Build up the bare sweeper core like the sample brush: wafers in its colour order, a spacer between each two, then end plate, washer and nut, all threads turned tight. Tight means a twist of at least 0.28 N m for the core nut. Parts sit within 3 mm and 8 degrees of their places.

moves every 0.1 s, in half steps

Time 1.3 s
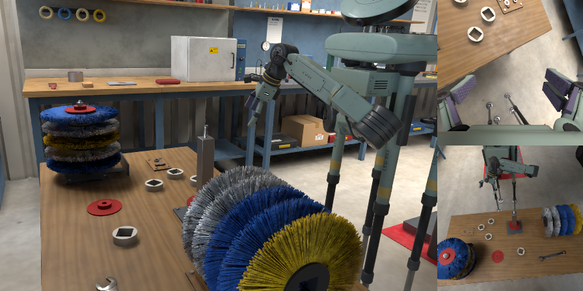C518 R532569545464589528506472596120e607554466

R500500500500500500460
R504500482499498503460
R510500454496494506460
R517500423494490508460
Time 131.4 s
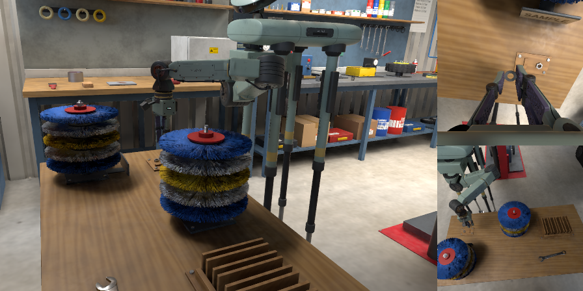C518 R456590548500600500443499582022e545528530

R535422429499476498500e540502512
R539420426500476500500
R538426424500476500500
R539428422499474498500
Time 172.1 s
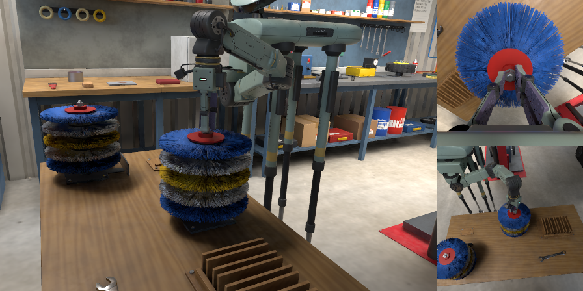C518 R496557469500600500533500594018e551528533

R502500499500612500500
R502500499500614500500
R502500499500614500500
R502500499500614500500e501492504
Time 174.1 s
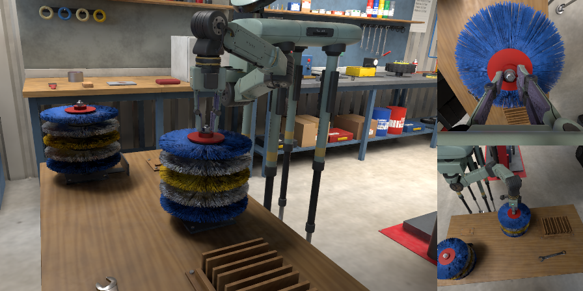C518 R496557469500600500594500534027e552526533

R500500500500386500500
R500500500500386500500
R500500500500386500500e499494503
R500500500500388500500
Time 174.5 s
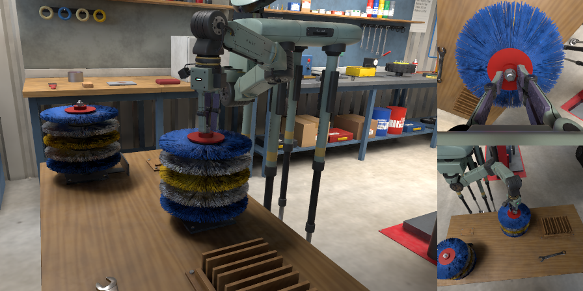C518 R496557469500600500541500591027e552523534

R500500500500386500500e500502500
R500498500500386500500
R500500500500386500500e501504497
R500498500500388500500
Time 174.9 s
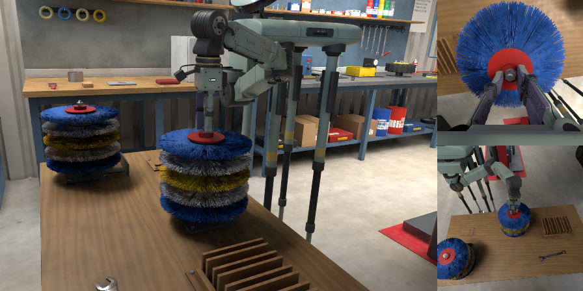C518 R496557469500600500462500592027e552523535

R500500500500388500500e499502498
R500500500500386500500
R500500500500386500500e500502500
R500500500500388500500e501506497
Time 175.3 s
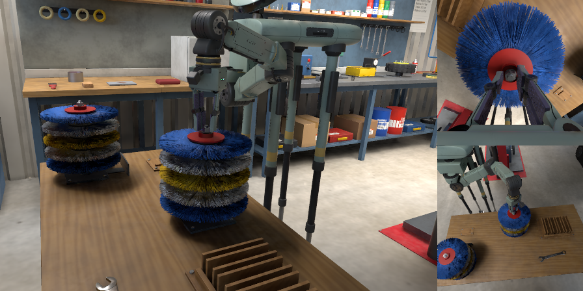C518 R496557469500600500407500537027e552523535

R500502500500388500500
R500500500500386500500e499502498
R500500500500386500500
R500500500502388499500e497502499
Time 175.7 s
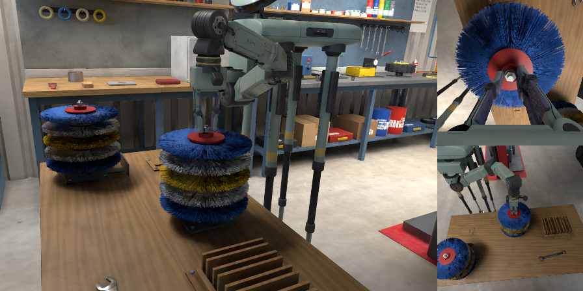C518 R496557469499600500409499459027e552524535

R500500500502386499500
R500500500500386500500e499502498
R500500500499388498500
R500500500500386500500e499502498
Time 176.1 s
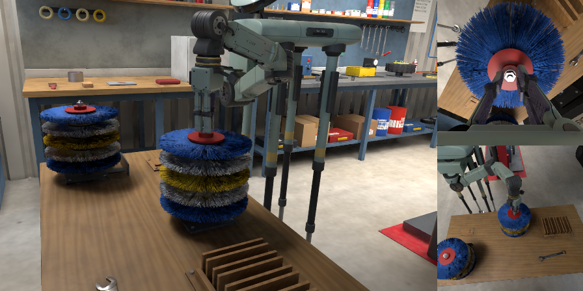C518 R496557469500600500466500406027e552523535

R500498500500388500500
R500500500500422500500
R500500500500464500500
hold
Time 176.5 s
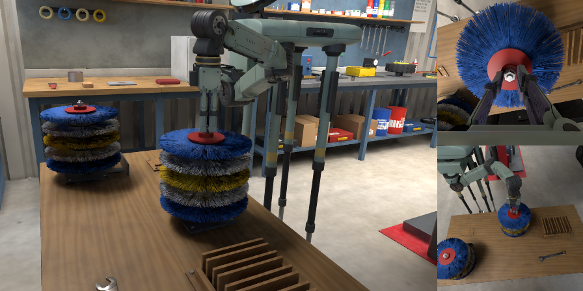C518 R496557469500600500521500402027e552522535

hold
R500500500500500500473
hold
hold
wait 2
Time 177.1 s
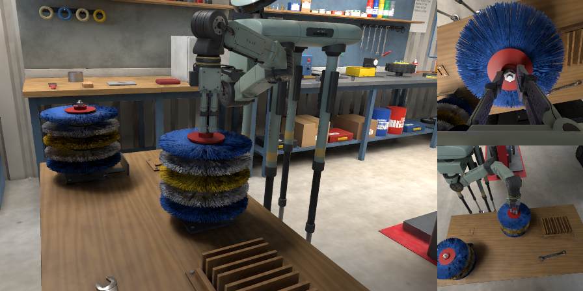C518 R496557469500600500521500402023e552522535

hold
hold
hold
hold
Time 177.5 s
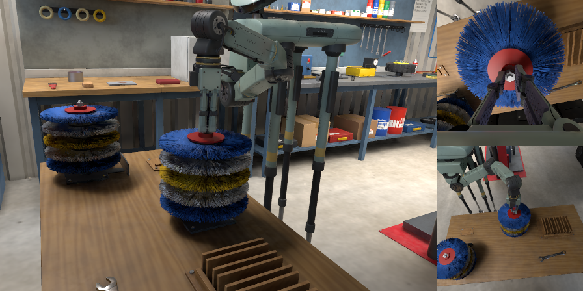C518 R496557469500600500521500402018e552522535

hold
R500500500500504500500
R500500500500536500500
R500500500500576500500
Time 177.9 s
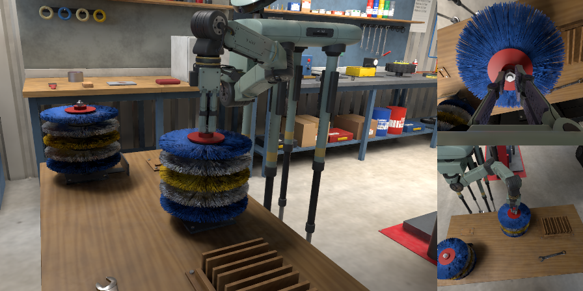C518 R496557469500600500512500401018e552523535

R500500500500602500500
R500500500500610500500
R500500500500610500500
R500500500500608500500
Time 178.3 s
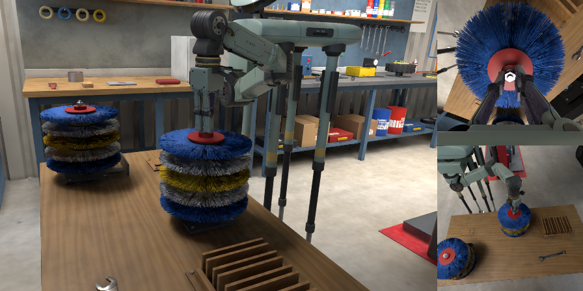C518 R496557469500600500441500419018e552525534

R500500500500610500500
R500500500500612500500
R500500500500610500500
R500500500501612502500e502500499
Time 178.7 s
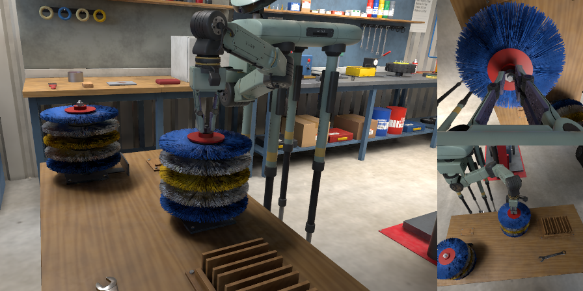C518 R496557469500600500401500485018e551528533

R500500500501610502500
R502500499500610500500
R500500500500610500500
R500500500500610500500
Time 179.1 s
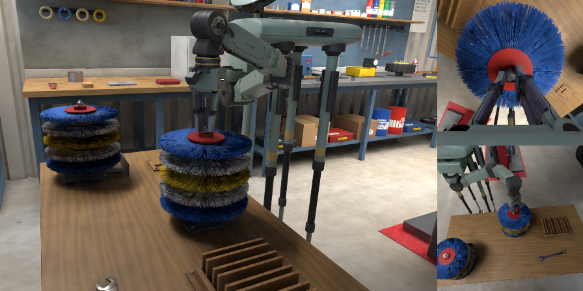C518 R496557469500600500418500558018e551528532

R500500500500612500500e502492506
R502500499500612500500
R502500499500610500500
R502500499500610500500
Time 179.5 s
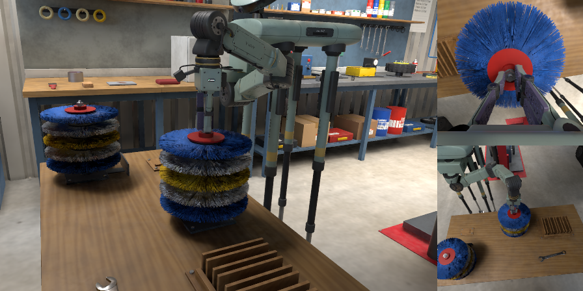C518 R496557469500600500484500599018e552528533

R502500499500612500500
R502500499500612500500e501488504
R502500499500610500500
R502500499500608500500
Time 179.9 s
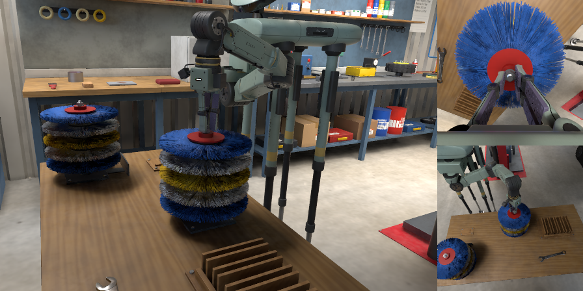C518 R496557469500600500558500581018e552527533

R502500499500594500500
R502500499500572500500
R502500499500554500500
R502500499500542500500
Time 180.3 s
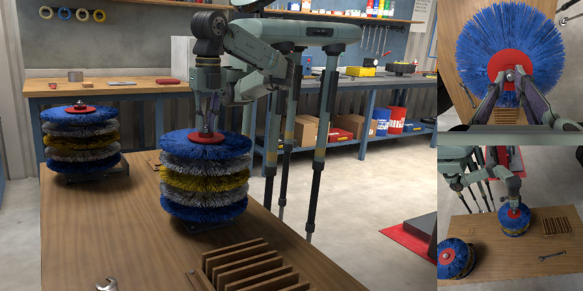C518 R496557469500600500592500539018e552529532

R502500499500530500500
R500500500500522500500
R500500500500514500500
hold
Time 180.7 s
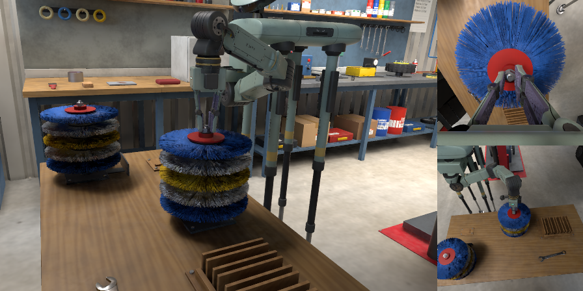C518 R496557469500600500597500524018e552529532

hold
R502500499500502500527
hold
hold
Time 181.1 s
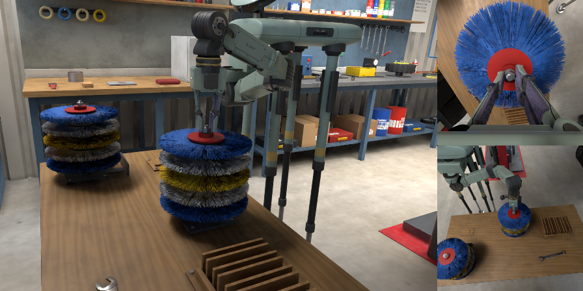C518 R496557469500600500597500523023e552530532

hold
hold
hold
R498498501
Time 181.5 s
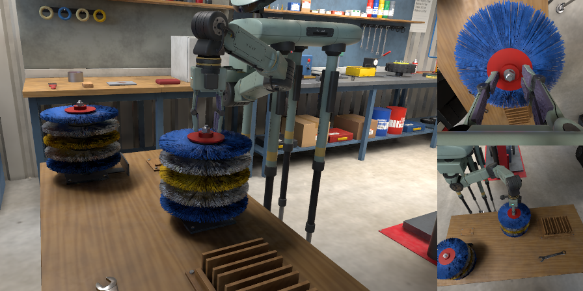C518 R496557469500600500597500523045e552530532

R498482501
R501460502
R506452525
R510458556
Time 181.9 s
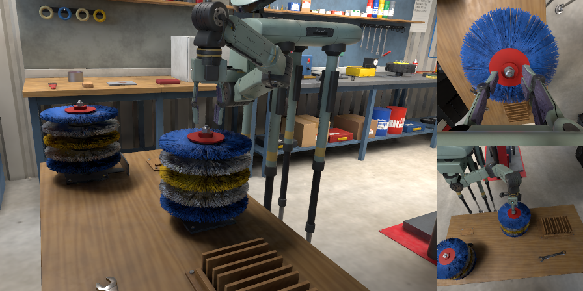C518 R496551471499600500597500523045e551526533

R516472581e559474537
R519484595e567478543
R518492599502500499500e565498537
R516494592e556510528
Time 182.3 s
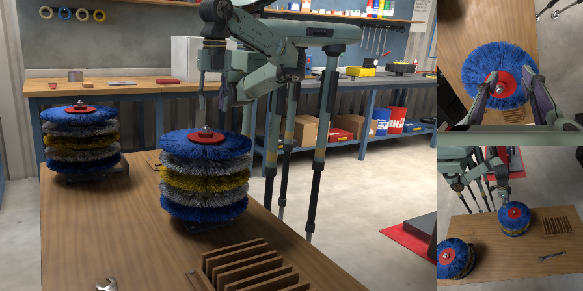C518 R500547489500600499597500523045e564523541

R514496573
R513496557
R507498534
hold
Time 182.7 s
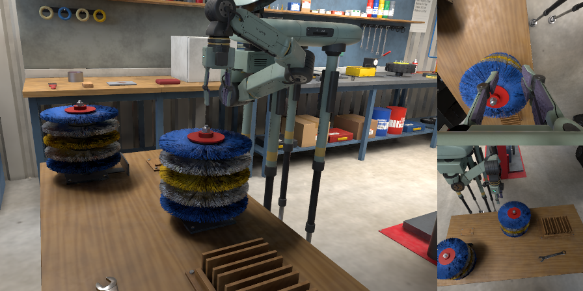C518 R502546501500600499597500523045e571524545

hold
R500500500
hold
hold
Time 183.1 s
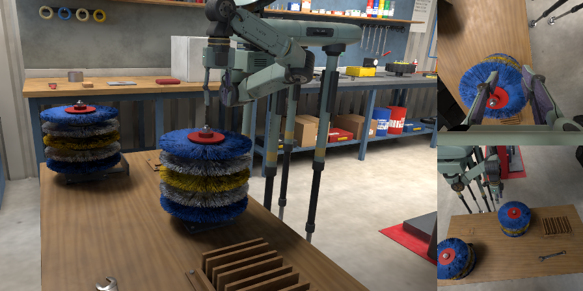C518 R502546501500600500597500523045e571524544

hold
hold
hold
hold
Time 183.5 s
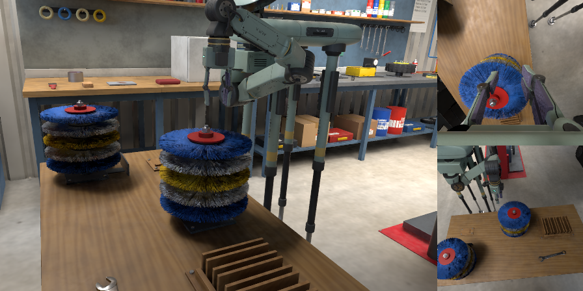C518 R502546501500600500597500523045e571524544

hold
hold
hold
hold
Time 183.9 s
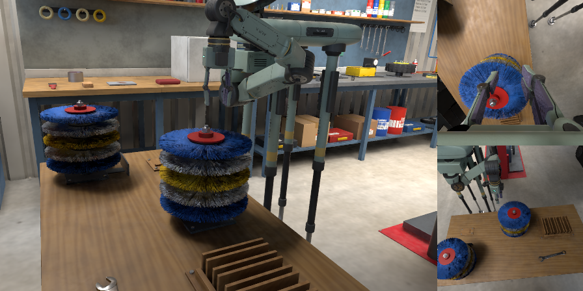C518 R502546501500600500597500523045e571524544

done
